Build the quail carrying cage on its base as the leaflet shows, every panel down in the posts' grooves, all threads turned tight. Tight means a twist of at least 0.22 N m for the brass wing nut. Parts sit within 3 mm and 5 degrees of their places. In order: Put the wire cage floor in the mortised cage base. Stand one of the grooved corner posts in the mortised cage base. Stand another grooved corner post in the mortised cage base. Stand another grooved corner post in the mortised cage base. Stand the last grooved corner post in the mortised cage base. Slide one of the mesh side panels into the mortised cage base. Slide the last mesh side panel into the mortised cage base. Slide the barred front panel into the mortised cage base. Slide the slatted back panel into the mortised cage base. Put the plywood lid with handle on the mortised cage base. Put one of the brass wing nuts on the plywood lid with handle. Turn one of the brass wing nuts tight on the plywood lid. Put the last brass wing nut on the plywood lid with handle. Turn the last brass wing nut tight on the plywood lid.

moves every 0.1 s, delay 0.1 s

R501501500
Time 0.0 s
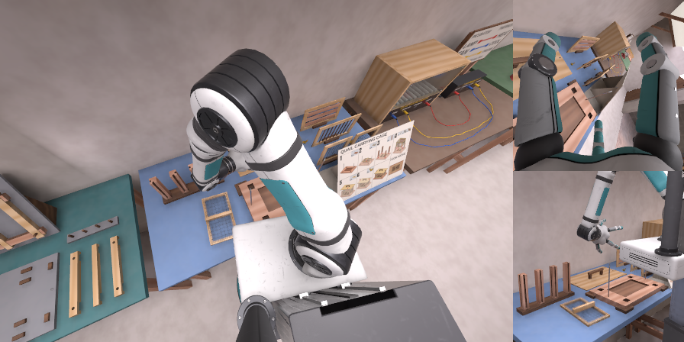C561 R503656362571525566568500427158t500410647i585472647m553573647r447573647l415472647e494548298

R505499509
R510496523
R510494534
R505494539
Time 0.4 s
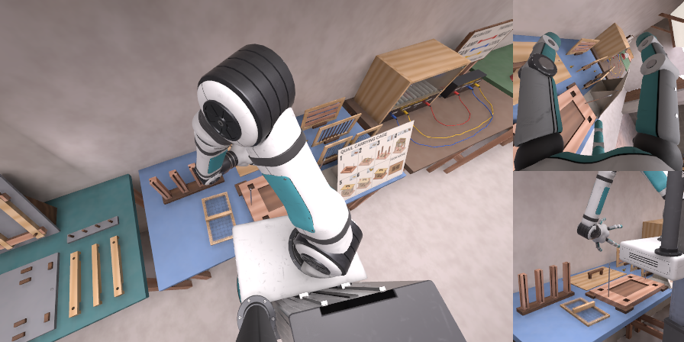C561 R506655369571525566568500427158t500410647i585472647m553573647r447573647l415472647e496548300

R500493540
R498489540
R498489534
R499492523
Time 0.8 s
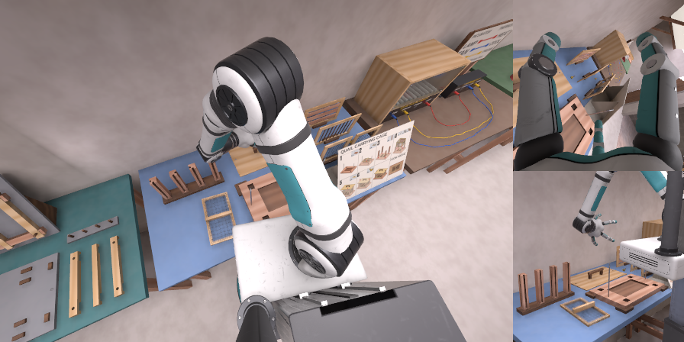C561 R506650387571525566568500427158t500410647i585472647m553573647r447573647l415472647e500549307

R500496512
R501498504
hold
hold
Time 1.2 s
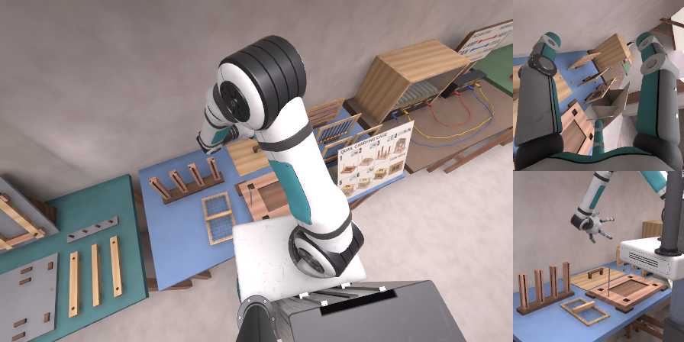C561 R505648392571525566568500427158t500410647i585472647m553573647r447573647l415472647e501549309

hold
R501501500
hold
R502502499
R502502499
hold
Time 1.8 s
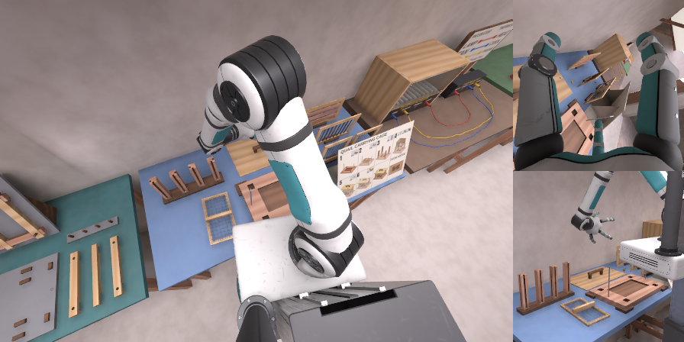C561 R506649392571525566568500427158t500410647i585472647m553573647r447573647l415472647e501549309

hold
B499500500
B491502500
B478506500
B464510500
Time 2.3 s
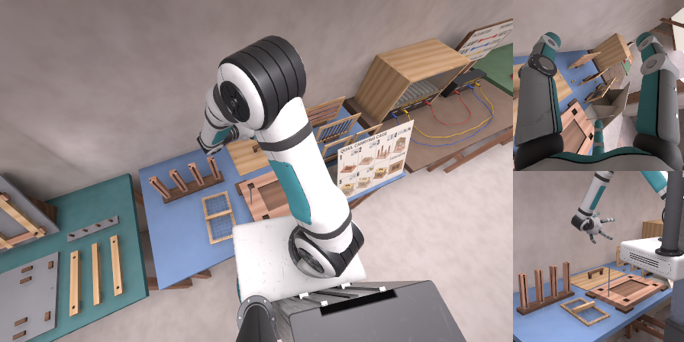C561 R506649391571525566568500427158t500410647i585472647m553573647r447573647l415472647e501549308

B453512500
B447513500
B447514500
B450513500
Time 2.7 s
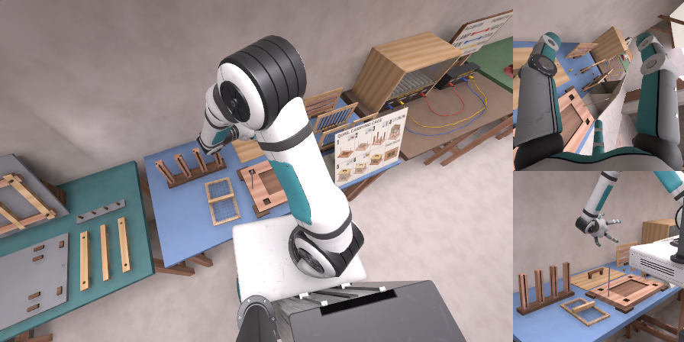C561 R506649391571525566568500427158t500410647i585472647m553573647r447573647l415472647e501549308

B457511500
B468508500
B482504500
hold
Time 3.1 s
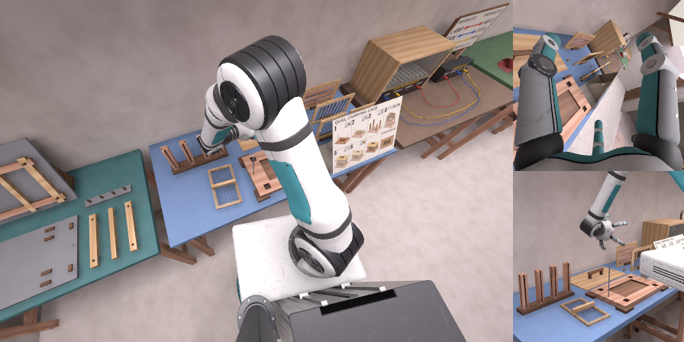C560 R506648392571525566568500427158t500410647i585472647m553573647r447573647l415472647e501549310

hold
hold
hold
hold
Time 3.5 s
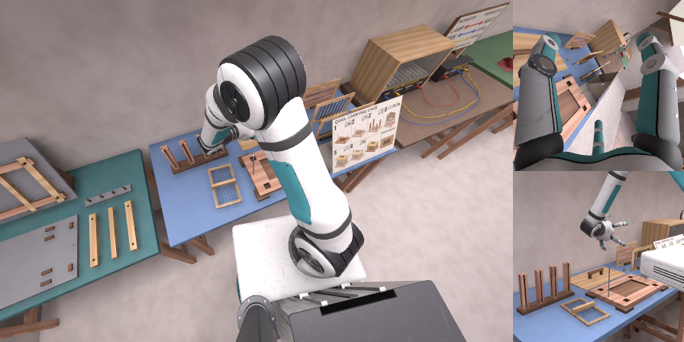C561 R506649392571525566568500427158t500410647i585472647m553573647r447573647l415472647e501549308

R492506494497502504500t500503500i497501500m498497500r502497500l503501500
R483512489493503508500t500506500i494502500m496495500r504495500l506502500
R477516486490504511500t500509500i491503500m495492500r505492500l509503500
R474519485489506513500t500511500i490503500m494492500r506492500l510503500
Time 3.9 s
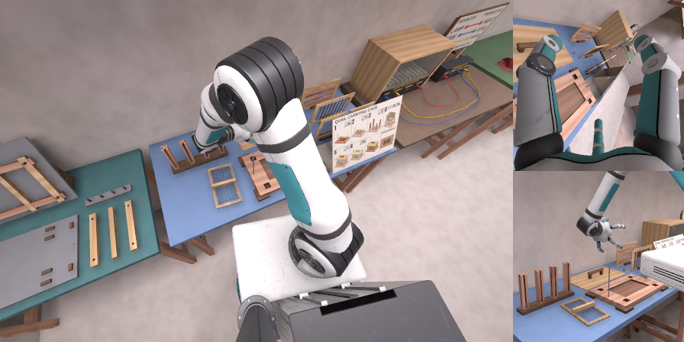C561 R500652388570535562566500425154t500415647i581474647m550569647r450569647l419474647e500549308

R474522485489506514500t500509500i490503500m494491500r506491500l510503500
R474523486489505514500t500507500i490503500m494491500r506491500l510503500
R475524487489506514500t500505500i490503500m494491500r506491500l510503500
R476525488490506515500t500505500i490504500m493491500r507491500l510504500
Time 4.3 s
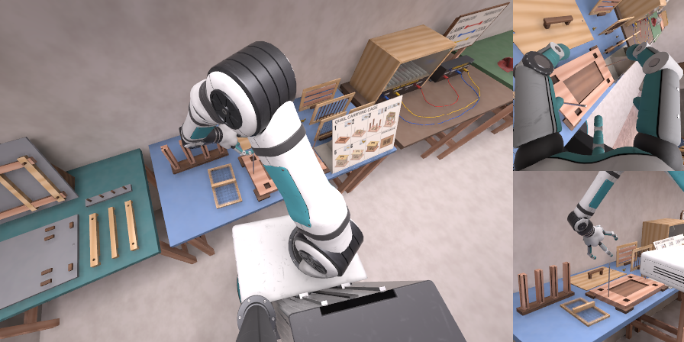C561 R488663382565559548559500419130t500426647i569477647m543558647r457558647l431477647e498550306

R478528490490505515500t500506500i490504500m493491500r507491500l510504500
R480529492491505515500t500507500i490504500m493491500r507491500l510504500
R483530493492506516500t500508500i489503500m493491500r507491500l511503500
R485531494494506517500t500509500i489503500m493491500r507491500l511503500
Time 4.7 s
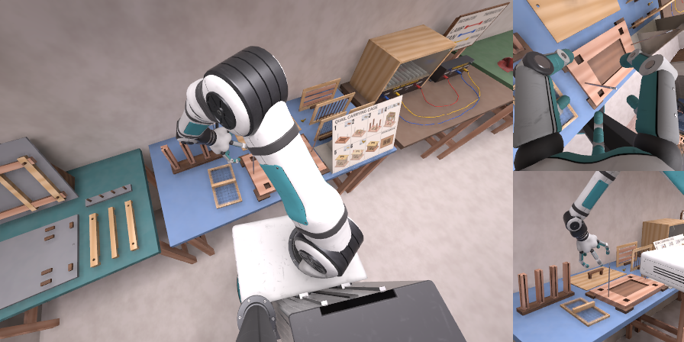C561 R477676377554578533552501414107t500433647i557482647m535548647r465548647l443482647e495553309

R486532494494505517500t500509500i489503500m493491500r507491500l511503500
R486533493493504517500t500509500i489504500m493490500r507490500l511504500
R486533492493505516500t500509500i489504500m493490500r507490500l511504500
R486532490492505516500t500510500i488504500m493490500r507490500l512504500
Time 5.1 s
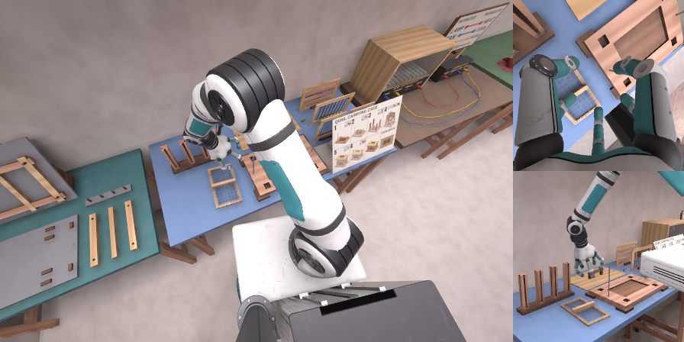C561 R470690374535591521544504410083t500444647i545486647m527537647r473537647l455486647e495556313

R485532487491505516500t500510500i494502500m497495500r503495500l506502500
R486531485491505515500t500511500i494502500m497496500r503496500l506502500
R486528485492505514500t500511500
R488524485493504513500t500502499i497501499m498498499r502498499l503501499
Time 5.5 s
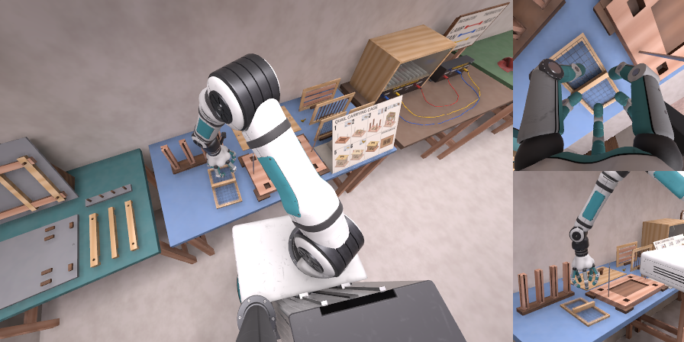C561 R462705368514599507536501407062t500457647i536489647m522530647r478530647l464489647e494560318

R491518488495503511500t500507497i489503496m493491496r507491496l511503496
R495512492497502507500t500502500i499500500m499499500r501499500l501500500
R498506496499501504500t500504501
R500502498t500502502
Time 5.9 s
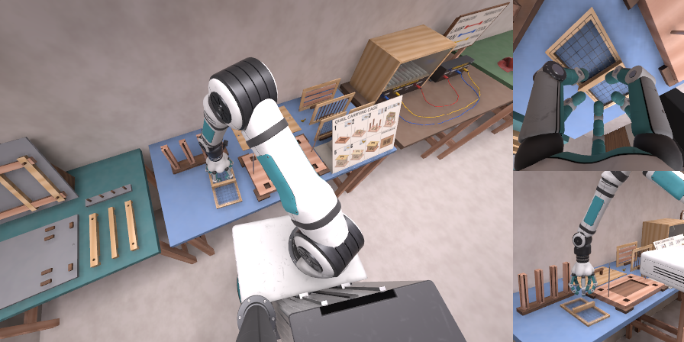C561 R458712363501600500532500405050t500463646i530490645m518525645r482525645l470490646e493564321

Rt500504499i495502498m497496498r503496498l505502498
Rt500501500i501500500m501501500r499501500l499500500
hold
hold
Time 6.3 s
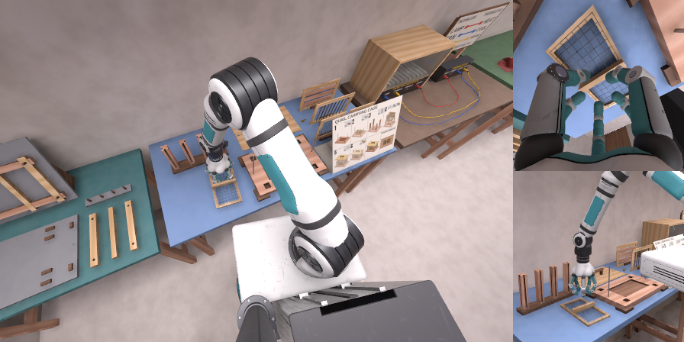C561 R458712363500600500532500405049t500466646i530490646m519526646r481526646l470490646e494564322

R500511497
R498521495500501500500
R499526496
R500526499
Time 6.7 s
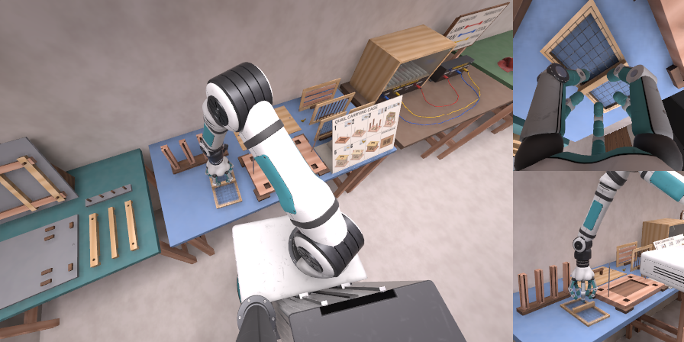C561 R457718362500600500531500405054t500465647i533489647m520528647r480528647l467489647e492567323

R501523499500500501500
R501517500
R501513499
R501510499
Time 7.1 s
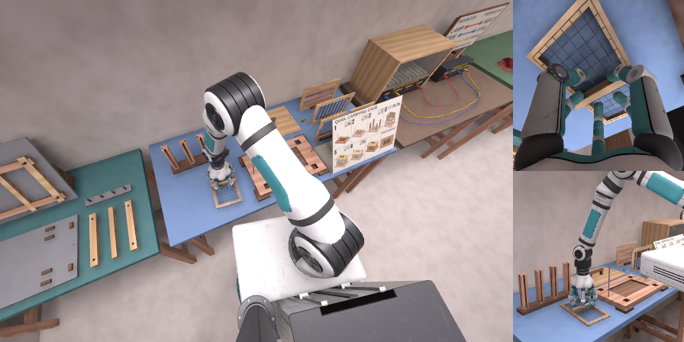C561 R457727362500600500531500405054t500465647i533489647m520528647r480528647l467489647e489574326

R501505500
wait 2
R501501499
Rt500502500i498500500m499499500r501499500l502500500
Rt500506500i495501500m497496500r503496500l505501500
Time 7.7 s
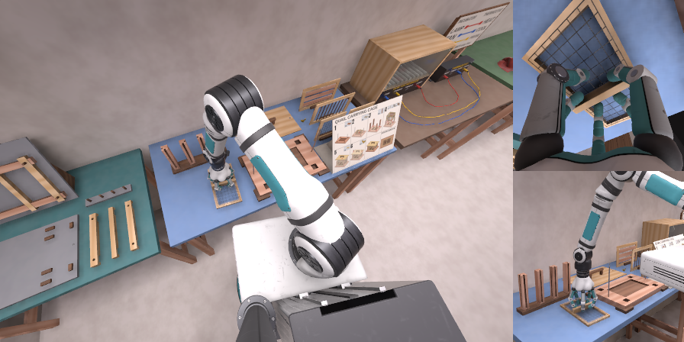C561 R457729362500600500531500405054t500465647i533489647m520528647r480528647l467489647e488576327

Rt500509500i492503500m495493500r505493500l508503500
Rt500511500i490504500m494491500r506491500l510504500
Rt500511500i489504500m493490500r507490500l511504500
Rt500512500i488504500m493490500r507490500l512504500
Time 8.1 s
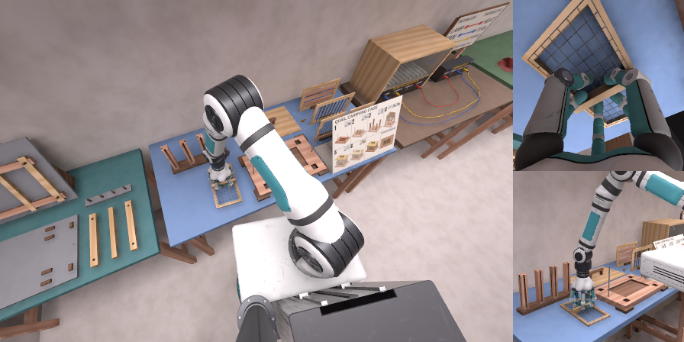C561 R457729362500600500531500405036t500475647i525492647m516521647r484521647l475492647e488576327

Rt500511500i488504500m500500499r500500499l512504500
Rt500504497i493503496m495493495r505493495l507503496
Rt500508492i485507488m489484488r511484488l515507488
Rt500513488i478509480m483475481r517475481l522510480
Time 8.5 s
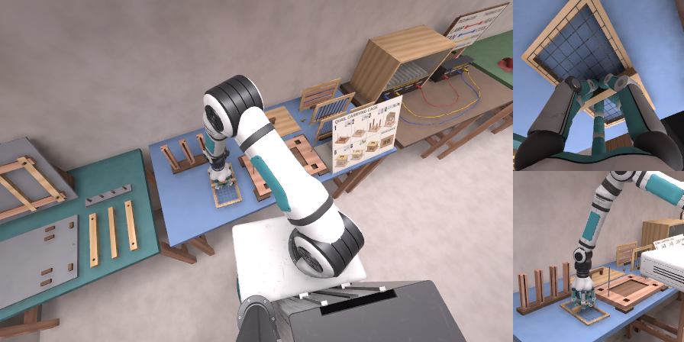C561 R457729362500600500531500405025t500486647i515493648m513520647r487520647l484493648e488576327

Rt500514489i478510481m483475480r517475480l522511481
Rt500506496i488509490m491482488r509482488l512509490
Ri489509492m493484490r507484490l511509492
Rt500510493i482511485m488477483r512478483l518512485
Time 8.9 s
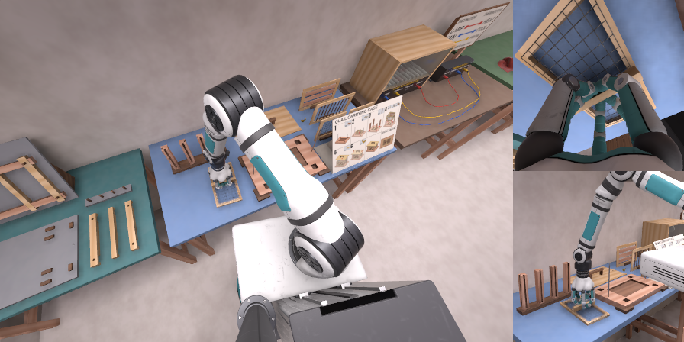C561 R457729362500600500531500405014t500489641i511491642m507516644r493516644l489491642e488576327

Rt500511493
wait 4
R501499500
hold
hold
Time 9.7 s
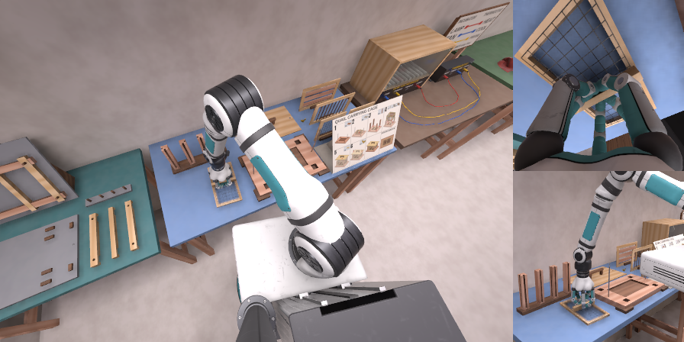C561 R457729362500600500531500405013t500490641i511491642m506515643r493515643l489491642e488576327

R501500499
hold
R501498499
R501490499
R501479500
R502464501
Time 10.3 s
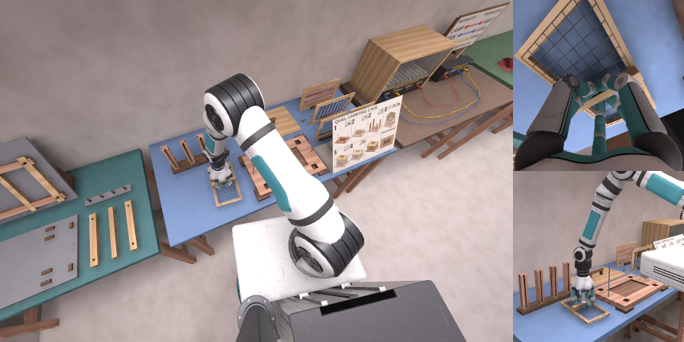C561 R457727362500600500531500405013t500490641i511491642m506515643r493515643l489491642e489574326

R505453503
R508449505500502500500
R510449507500505500500r511478483
R514449510499512499500
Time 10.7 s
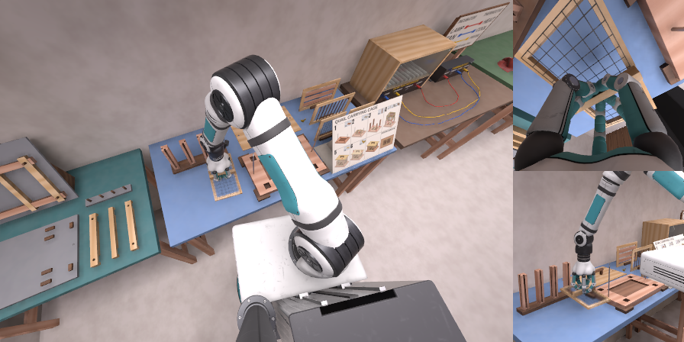C561 R458707364499600500530501404013t500490641i511491642m506515643r493515643l489491642e496560320

R517451512499520499500m489478483
R521454515500524500500
R524455517500524500500
R528458518500524500500
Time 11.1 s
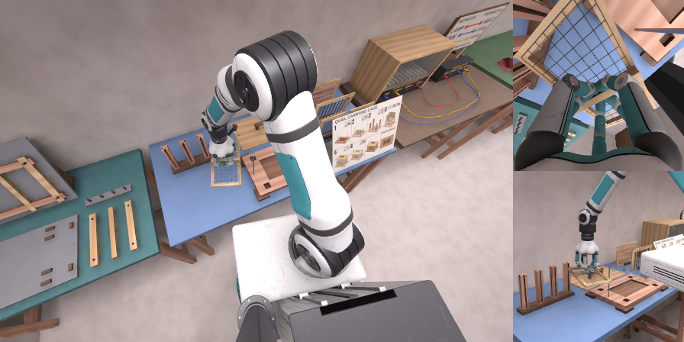C561 R466685369499600500503500400013t500490641i511491642m506515643r493515643l489491642e507548313

R531461518500524499500
R535464518499524499500
R539468518499524500500
R544475516500524500500
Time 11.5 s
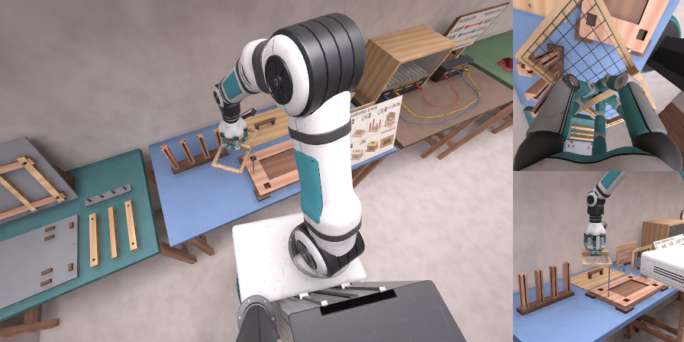C561 R479667377500600500466500406013t500490641i511491642m506515643r493515643l489491642e518542307

R548483513500523499500
R551493511500523499500
R552501510500524500500
R552510510500524500500
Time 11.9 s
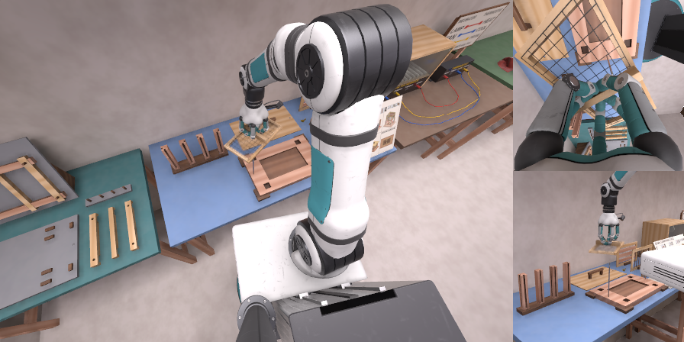C561 R500659383500600500435500424013t500490641i511491642m506515643r493515643l489491642e527538304

R550516510500523499500
R546525509500521499500
R541533509500517499500
R534540508500509499500
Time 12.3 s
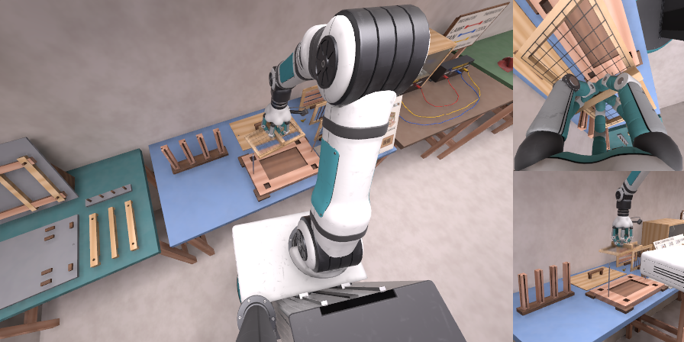C561 R522666388499600500412499452013t500490641i511491642m506515643r493515643l489491642e533540309

R527546506
R520550504
R514551503
R510552502501500500500
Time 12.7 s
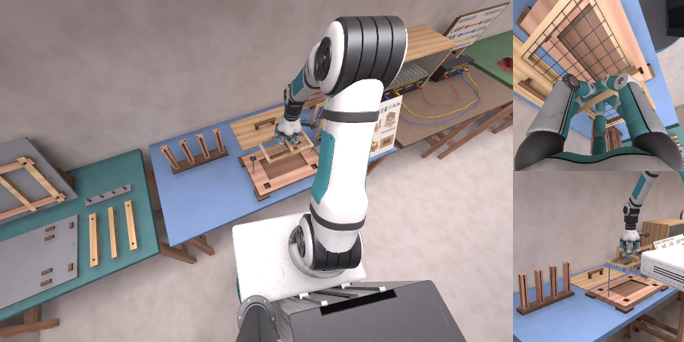C561 R534685391500600499409499460013t500490641i511491642m506515643r493515643l489491642e537548322

R507552501
R504546500r511478484
R502537499
R501525499
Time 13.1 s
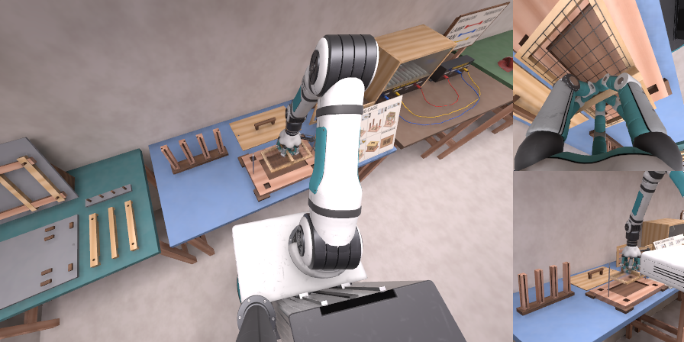C561 R538708392500600499408499460013t500490641i511491642m506515643r493515643l489491642e538560335

R500515499
R500508499
hold
hold
